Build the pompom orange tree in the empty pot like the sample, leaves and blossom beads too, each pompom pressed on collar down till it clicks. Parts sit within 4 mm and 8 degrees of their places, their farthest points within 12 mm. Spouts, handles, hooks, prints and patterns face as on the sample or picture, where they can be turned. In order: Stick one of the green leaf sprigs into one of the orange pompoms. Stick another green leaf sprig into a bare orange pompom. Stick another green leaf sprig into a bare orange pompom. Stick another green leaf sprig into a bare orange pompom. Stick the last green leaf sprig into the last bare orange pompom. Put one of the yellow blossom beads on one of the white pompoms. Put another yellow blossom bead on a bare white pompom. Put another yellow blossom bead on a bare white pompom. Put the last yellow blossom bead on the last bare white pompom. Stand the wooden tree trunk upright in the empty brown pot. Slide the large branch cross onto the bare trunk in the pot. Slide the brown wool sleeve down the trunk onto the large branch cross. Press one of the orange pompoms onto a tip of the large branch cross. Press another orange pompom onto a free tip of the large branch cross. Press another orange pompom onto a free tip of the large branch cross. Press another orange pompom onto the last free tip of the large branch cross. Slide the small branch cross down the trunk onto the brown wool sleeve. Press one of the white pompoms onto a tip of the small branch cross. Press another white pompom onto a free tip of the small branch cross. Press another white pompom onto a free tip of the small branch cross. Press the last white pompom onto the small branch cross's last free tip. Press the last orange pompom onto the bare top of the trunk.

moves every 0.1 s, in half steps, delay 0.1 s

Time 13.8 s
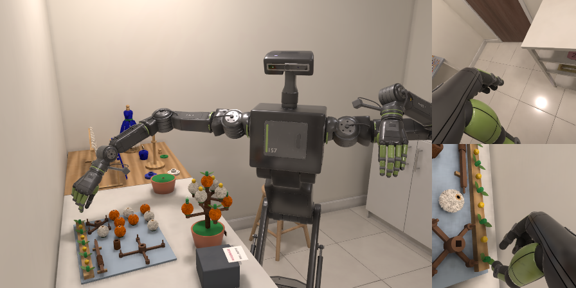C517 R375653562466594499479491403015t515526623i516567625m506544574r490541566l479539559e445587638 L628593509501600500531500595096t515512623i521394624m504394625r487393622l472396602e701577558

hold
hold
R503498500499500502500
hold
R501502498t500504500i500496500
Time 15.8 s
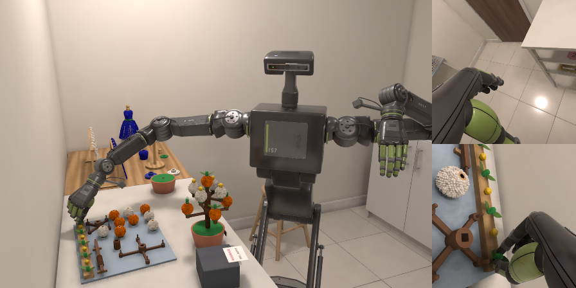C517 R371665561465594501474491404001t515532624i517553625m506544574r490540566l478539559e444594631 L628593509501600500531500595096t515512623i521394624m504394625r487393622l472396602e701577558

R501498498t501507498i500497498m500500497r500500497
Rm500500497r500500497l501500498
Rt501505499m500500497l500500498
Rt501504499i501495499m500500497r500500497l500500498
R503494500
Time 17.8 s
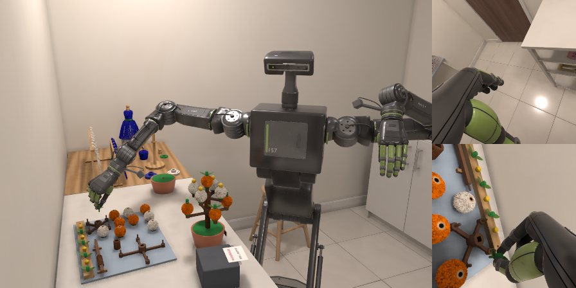C517 R390653570465593509451490413000t515535624i517553625m506545564r490542557l478541552e449579648 L628593509501600500531500595096t515512623i521394624m504394625r487393622l472396602e701576558

R545498518500516500500
R520498507
Rt501511497i502489496
R500500500t501506498i501494498
Rt501505498i501495498
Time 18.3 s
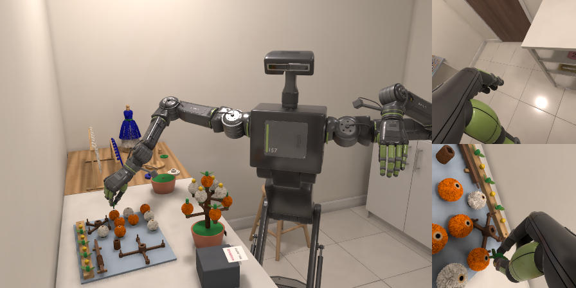C517 R400653574466593513441490420000t515535624i516553625m506545563r490543556l478542551e451577653 L629593509501600500531500595096t515512623i521394624m504394625r487393622l472396602e701577558

Rm500500501r500500501l501499501
hold
Rm500500502
R498500499501500498500
R497504497501500496500
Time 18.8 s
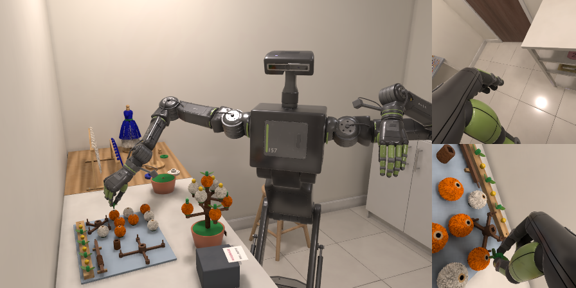C517 R400653574466593513441490420000t515535624i517554625m506545564r490543557l479541552e451577653 L628593509501600500531500595096t515512623i521394624m504394625r487393622l472396602e701577558

R498510499
R500512500501500498500
R500514500
R500514500
R501514498
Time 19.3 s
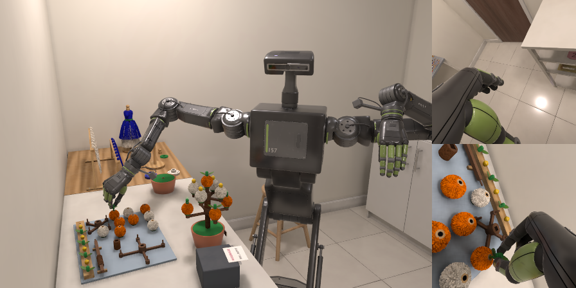C517 R399657574468594514441492420000t515535624i517554625m506545565r490543558l479541552e450578651 L628593509501600500531500595096t515512623i521394624m504394625r487393622l472396602e701577558

R501516498t501507499i501493498
Rt501508498i501491497m500500499
R500506500t502509497i502490496m500500498r499500499l500501499
Rt502511497i502489496
Rt502512496i502488495
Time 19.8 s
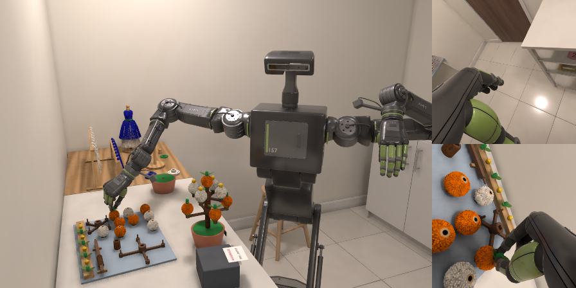C517 R399659574468594514441492420000t514535624i516553625m506545564r490543557l478541552e450578650 L629593509500600500531500595096t515512623i521394624m504394625r487393622l472396602e701577558

Rt502510497i502490496
R501500498t501504499i501496499
R501498498t500499500i500501500
Rt500497500i499503500
R500496497t500495500i499505500
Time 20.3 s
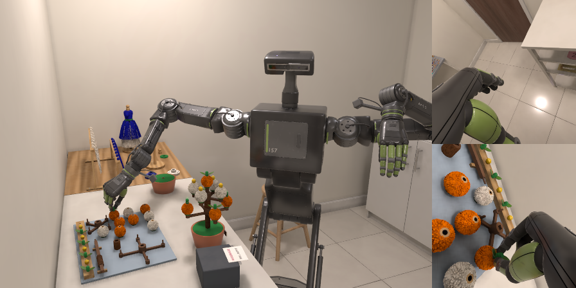C517 R399658574468594514441492420000t514535624i517554626m506545563r490542557l478542551e450578650 L629593509500600500531500595096t515512623i521394624m504394625r487393622l472396602e701577558

R502478491500498500500t501485500i499518499m500500502r500499504l501498503
R506460481500494500500i499516500m500499507l500499503
R488466461499482502500t501494500i499511500m500500505l500499504
R466484442499470502500m500500506r501498504l500499502
R453498431499464502500m500500502l500500502
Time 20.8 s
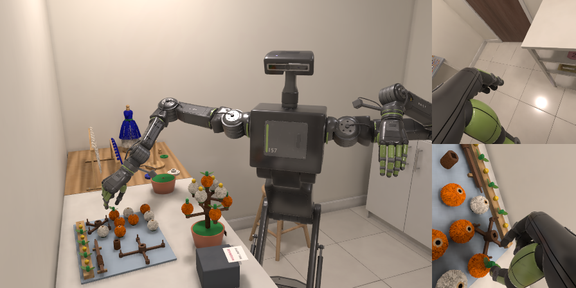C517 R399653570467594512446492416022t515521624i515571625m506544569r490541560l478541554e450578650 L629593509500600500531500595096t515512623i521394624m504394625r487393622l472396602e701577558

R450500429499462502500m500500502r500498503l500500502
R451500432499462502500m500500502r500500502
R451498434499462502500r500501502l501499503
R459498444499468502500m500500502r500501502
R469498453499474502500m500500502
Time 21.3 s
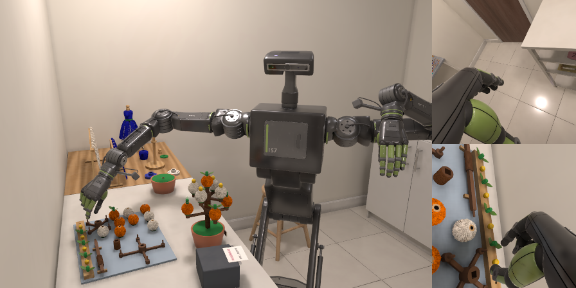C517 R386653551466594500477491403020t515523624i515571625m506544572r490540565l478540558e444588636 L628593509501600500531500595096t515512623i521394624m504394625r487393622l472396602e701577558

R482498472500484503500
hold
hold
hold
hold
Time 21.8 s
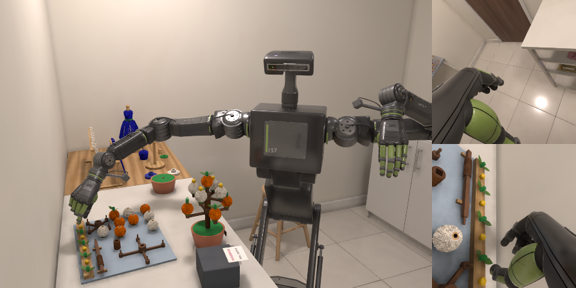C517 R381653544466594495490491401020t515523624i515571625m506544574r490540566l479539559e443594628 L628593509501600500531500595096t515512623i521394624m504394625r487393622l472396602e701577558

hold
hold
R503496503
R503496503
hold
hold
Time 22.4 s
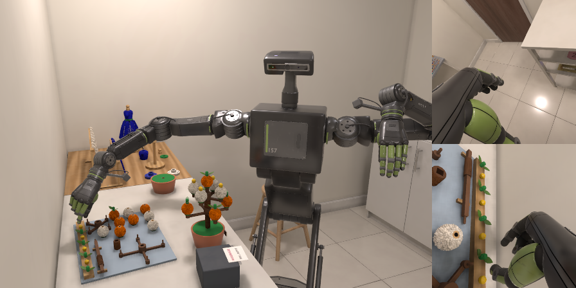C517 R381653545465594495490491401020t515523624i515571625m506544574r490540566l479539559e443593629 L628593509501600500531500595096t515512623i521394624m504394625r487393622l472396602e701577558

R498516496500498500500t500503501i500495500
R495532493
R495538493t500504500i500495500
R494536495t500505500i500495500
R495532496t500505500i500495500
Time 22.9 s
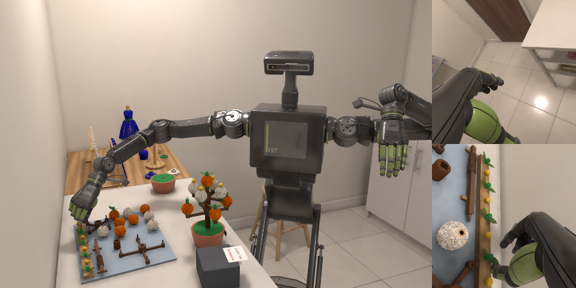C517 R380660543466594495491491401014t516526625i515567625m506544574r490540566l479539559e443597625 L628593509501600500531500595096t515512623i521394624m504394625r487393622l472396602e701577558

R497526497t499504500i500495500
R498512499t499505500i500494500
R500502500t500505500i501495500
Rt501505500i501494500
Rt501505500i501494500
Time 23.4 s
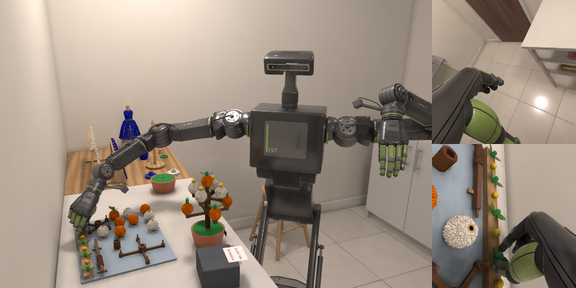C517 R379665543465594495491491401004t514532625i516559626m506544574r490540566l479539559e443599623 L628593509501600500531500595096t515512623i521394624m504394625r487393622l472396602e701577558

Rt500506500i500494500
Rt500503499i500497499
Rt501509497i501492496m500500499r500500498l500500499
Rt502513495i502486494m500500497r500500497l500500497
R501498498t502511496i502491495l501500497
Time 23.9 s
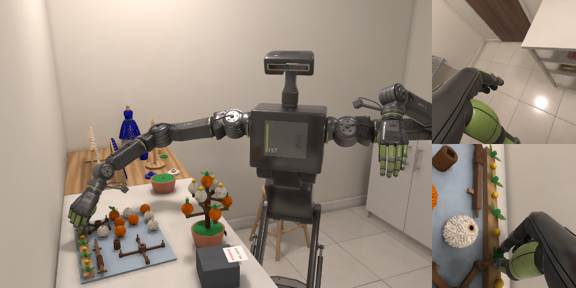C517 R379665543465594495491491401000t514535625i516555627m506544574r490540566l479539559e443599623 L628593509501600500531500595096t515512623i521394624m504394625r487393622l472396602e701577558

Rt502506498i501495498m500500497r500500497
Rm500500497r500500497l501501498
R500494500m500500497l500500498
R500492500i501494498m500500497r500500497l500500498
R500488500
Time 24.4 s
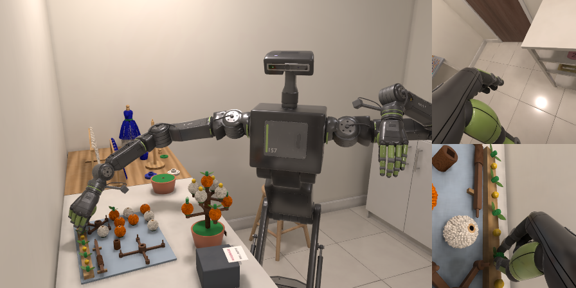C517 R379665543465594495491491401000t515536624i516555625m506544569r490540561l479540555e443599623 L628593509501600500531500595096t515512623i521394624m504394625r487393622l472396602e701577558

R503484500m500500497r500501498l500501498
R503478500
R502474501
R500470500t501506498r499502499
R502468501
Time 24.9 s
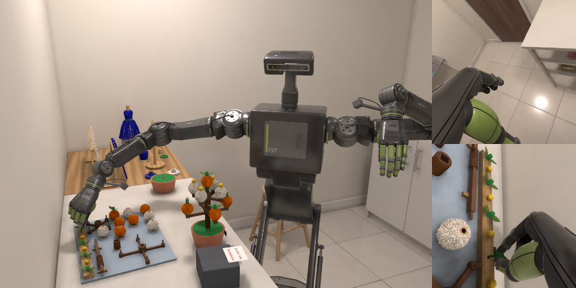C517 R379661543465594495491491401000t515536624i516555625m506544565r490541559l479541553e443598624 L628593509501600500531500595096t515512623i521394624m504394625r487393622l472396602e701577558

R513464509500504500500
R526460522500508500500
R547462543500512500500
R567468560498514499500t501507498i501493497
R579474568498514499500i501493498
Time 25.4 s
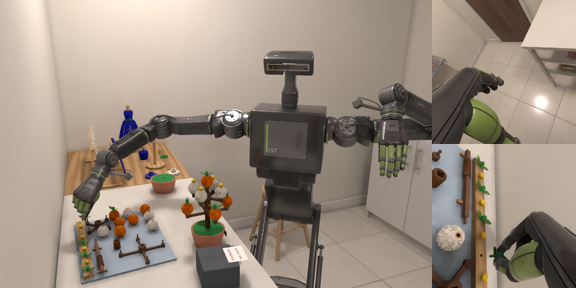C517 R384651548465594497485491402000t515536624i516555625m506544565r490542558l479541553e444590633 L628593509501600500531500595096t515512623i521394624m504394625r487393622l472396602e701577558

R581478569500514500500t501508498i501492497m500500499r500500499l500501499e530440578
R581486569501516498500t501509498i501491497m500501498e535450572
R579494568500516497500t501511497i502489496r500501498e538458567
R581506569500516497500t502512496i502488495l500500499e540466563
R579512568500516500500t502514495i502487494m500500499e542480562
